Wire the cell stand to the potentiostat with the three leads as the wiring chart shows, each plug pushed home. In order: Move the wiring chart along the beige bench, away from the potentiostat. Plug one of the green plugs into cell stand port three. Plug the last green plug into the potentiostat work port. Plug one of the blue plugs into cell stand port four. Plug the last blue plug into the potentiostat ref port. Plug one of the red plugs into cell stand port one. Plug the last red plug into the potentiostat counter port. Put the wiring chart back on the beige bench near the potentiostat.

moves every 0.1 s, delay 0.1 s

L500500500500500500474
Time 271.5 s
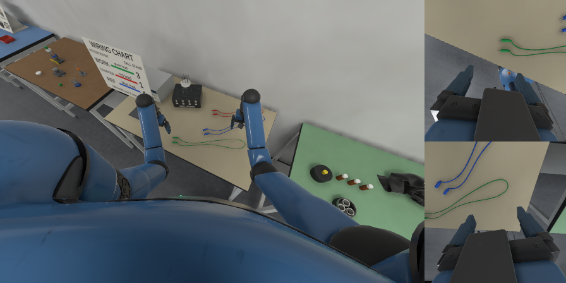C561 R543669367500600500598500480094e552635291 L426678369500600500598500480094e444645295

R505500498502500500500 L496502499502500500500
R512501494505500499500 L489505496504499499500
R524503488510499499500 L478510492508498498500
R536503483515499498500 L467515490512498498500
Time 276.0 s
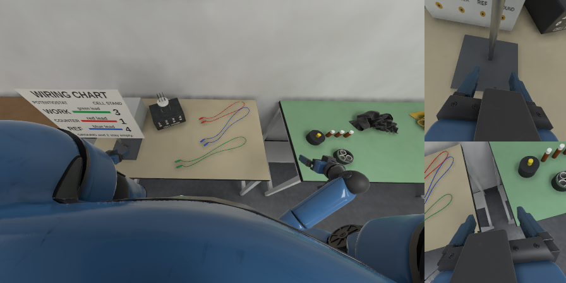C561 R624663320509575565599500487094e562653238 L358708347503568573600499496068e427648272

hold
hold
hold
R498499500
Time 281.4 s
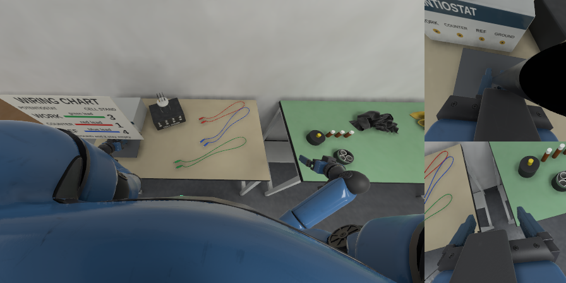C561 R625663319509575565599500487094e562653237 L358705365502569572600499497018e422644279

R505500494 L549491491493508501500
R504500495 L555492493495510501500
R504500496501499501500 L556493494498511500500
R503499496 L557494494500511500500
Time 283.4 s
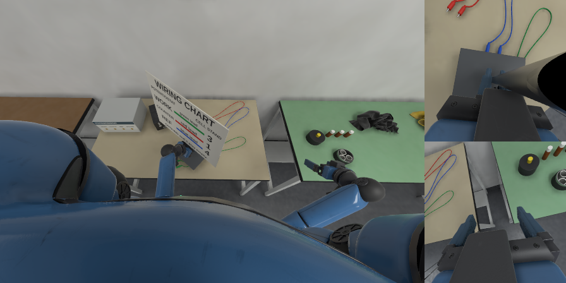C561 R628661314503575566600504492094e564653239 L478704353545576547572500431018e455652245

R501499497 L554493488501510499500
R502498497 L554493488500510499500
R502498496 L554493488500510499500
R502499496 L554493488500510498500
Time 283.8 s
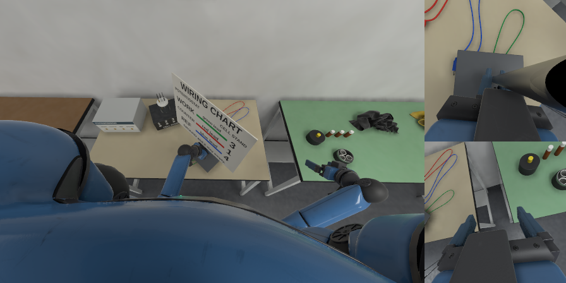C561 R629661313502575566600504493094e565652239 L505704348551576539560501420018e450652249

R501499496500499500500 L554493487500510498500
R501499496500499501500 L554492488500510498500
R501499497 L554493487500510498500
R501498497 L554493488500510498500
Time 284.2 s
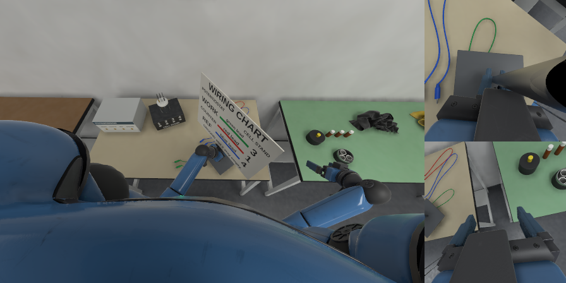C561 R629661312500575566600505493094e565652240 L526705344556577532549501413018e452653255

R501498496501499500500 L553493487500510498500
R502498496 L553492487500510498500
R502498496 L553493487500510498500
R501498496500499501500 L552494488500509498500
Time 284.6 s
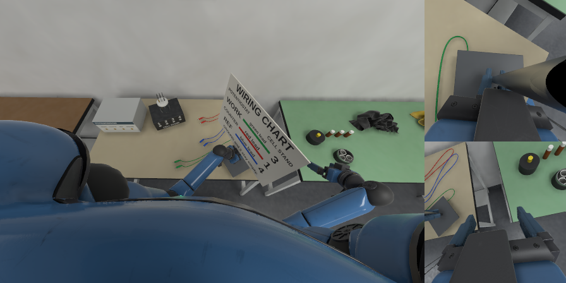C561 R630661311500575566600505494094e566652240 L550705339560577523536500407018e459652265

R501498496 L550496489500509498500
R502498495501499501500 L541500490500508499500
R502498495501499501500 L529505493500506499500
R501498495 L514508495500503500500
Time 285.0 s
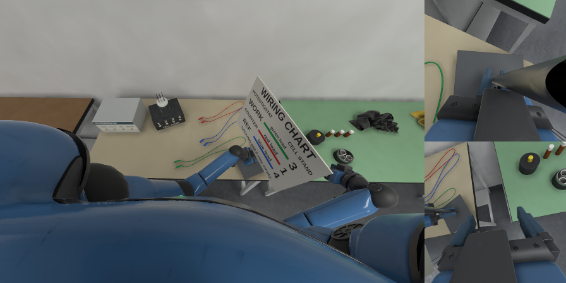C561 R631660310497574567600507496094e566652240 L570708335562577516524500403018e472649274

R500498496 L504506498500501501500
R499498497500499500500 L499502499500500502500
L498500499500500501500
hold
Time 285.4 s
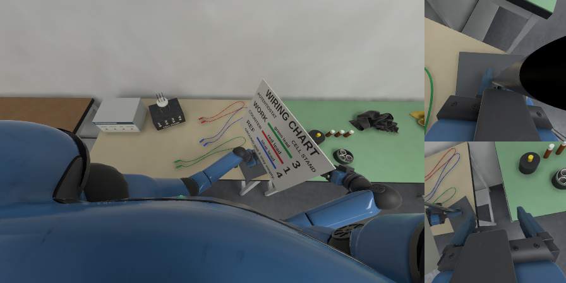C561 R631660309496575567600508497094e568652240 L573712335561578514522500403018e477648277

hold
hold
hold
R499498499
R498497498
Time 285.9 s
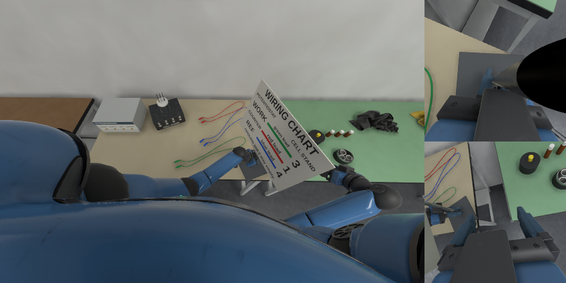C561 R631660309496575567600508497094e568652241 L573712335561578514522500403018e477648278

hold
hold
hold
L500501500500500500532
L500500500
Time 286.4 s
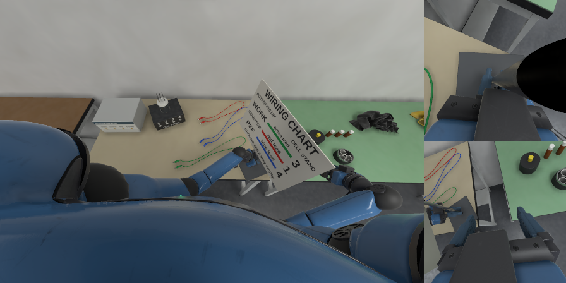C561 R631660309496575567600507497094e568652241 L573712335561578514522500403018e477647278

hold
hold
hold
L498501499500500500500
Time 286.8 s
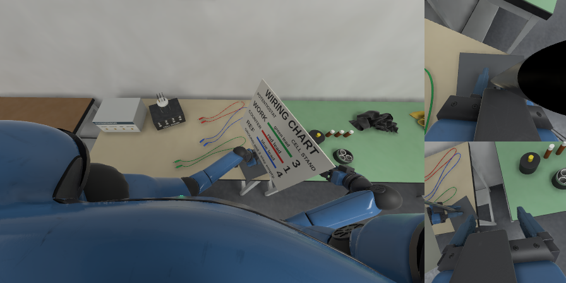C561 R631660309497574567600507497094e568652241 L574712336561578514522500403038e477647278

hold
hold
hold
hold
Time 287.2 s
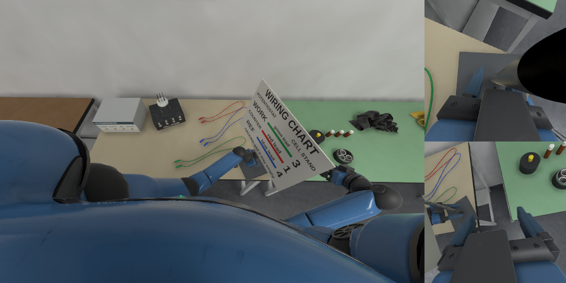C561 R631660309496574567600507497094e568652241 L573712335561578514522500403050e477647278

L496499499500500500474
L490498497
L475496494500499500500
L461494493500497501500
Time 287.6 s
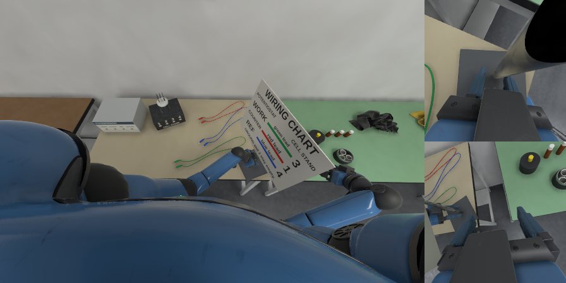C561 R631660309496574567600508497094e568652241 L570712334561578514523500403034e475648277

L452492495500488502500
L449490499499479503500
L454491503498472503500
L461494506498468504500
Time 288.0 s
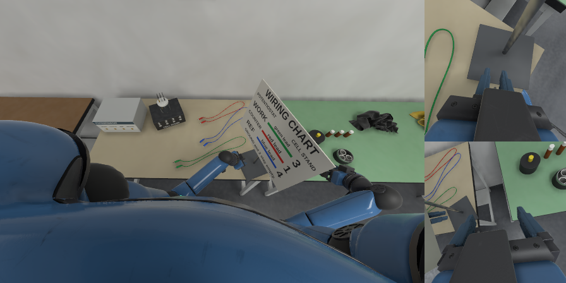C561 R631659309496574567600507497094e569652241 L547708333552581529549500413024e458653263

L464496507497466504500
L464497507496466504500
L462498506496466504500
L460500505496466503500
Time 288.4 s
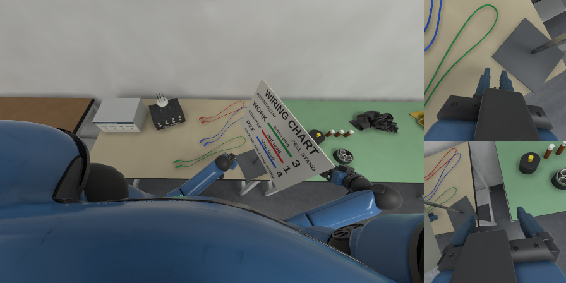C561 R631660309496574567600508497094e568652241 L533706335531585544582500443024e453653259

L459501504496467502500
L458501503495467502500
L458501502495466501500
L458501502495466501500
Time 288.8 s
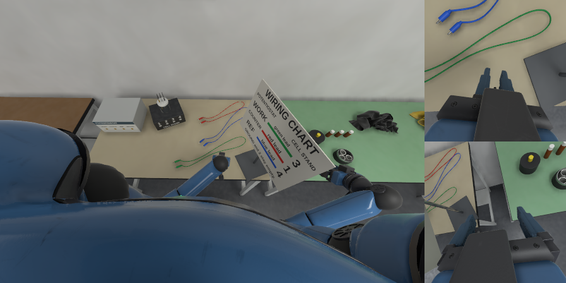C561 R631659309497574567600507497094e568652241 L515707336505588546599499490024e451653257

L459501502495466500500
L459501501495466499500
L459501500495466499500
L460500500495467498500
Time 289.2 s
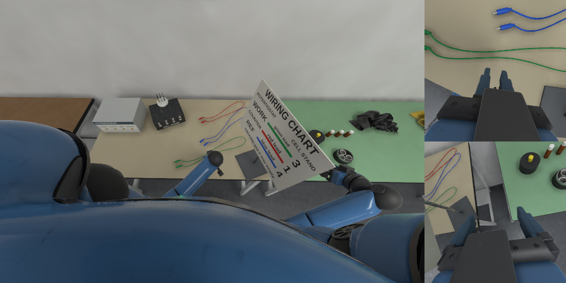C561 R631659309496574567600507497094e568652241 L496707337485592536592499540024e451653256

L461500500496467497500
L462501500496466497500
L462500500496466497500
L463499501497467497500
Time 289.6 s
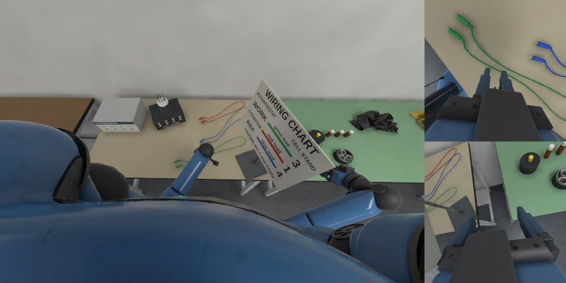C561 R631659309496574567600507497094e568652241 L479708336475595519560500580024e452653257

L463499500498468496500
L463498500499467496500
L464497500499467496500
L465496501500468496500
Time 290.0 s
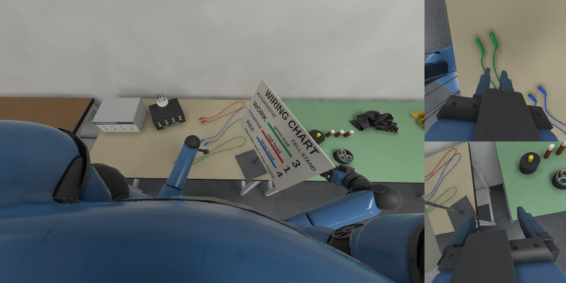C561 R631659309496574567600507497094e568652241 L462707336476597503513500599024e453653258

L467497502500469496500
L470500501500472496500
L477505501501480498500
L486509500501488499500
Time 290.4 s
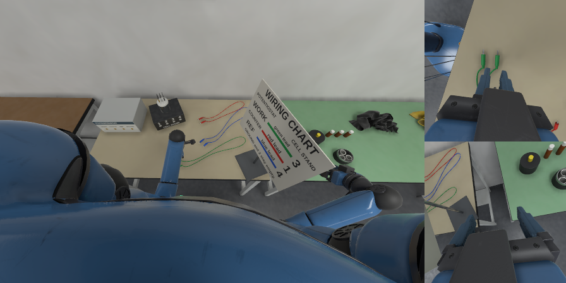C561 R631659309496574567600507497094e568652241 L448707336483598494468500595024e454653260

L494507499
L499502499500499500500
L500500500
hold
hold
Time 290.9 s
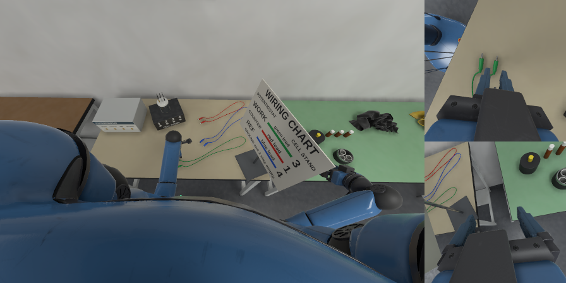C561 R631659309496574567600507497094e568652241 L446709337485599493461500592024e453653261

L500504500
L500509500500500501500
L499515500
L499519500500499500500
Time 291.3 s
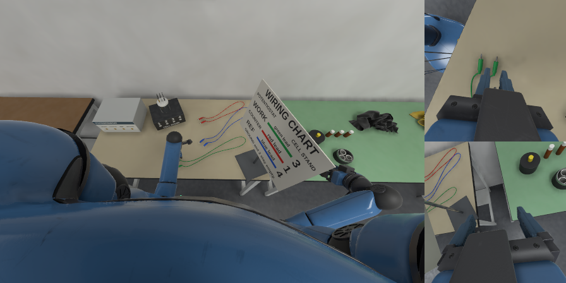C561 R631659309497574567600507497094e568652241 L446712337484598493461500592024e454653261

L500519500
L500515500
L500510500
L500506500
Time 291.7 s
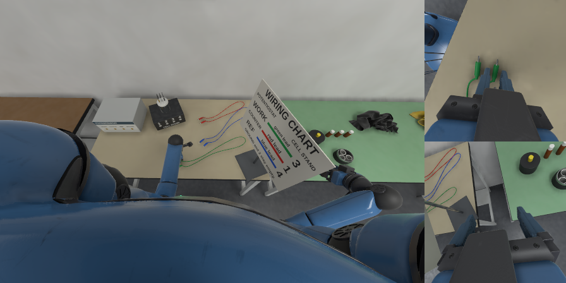C561 R631659309497574567600507497094e568652241 L446720336484598493461500592024e454653261

L500503500
hold
hold
L500501500500500501476
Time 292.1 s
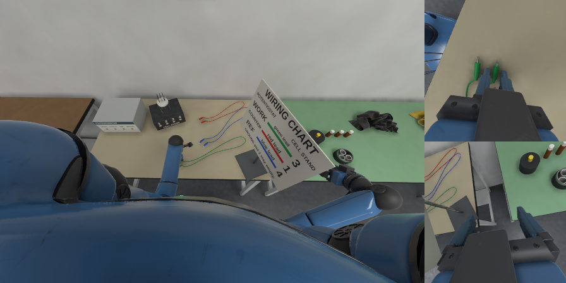C561 R631659309497574567600507497094e568652241 L445720337484598493461500592024e453653262

hold
L500502500500500500500
hold
hold
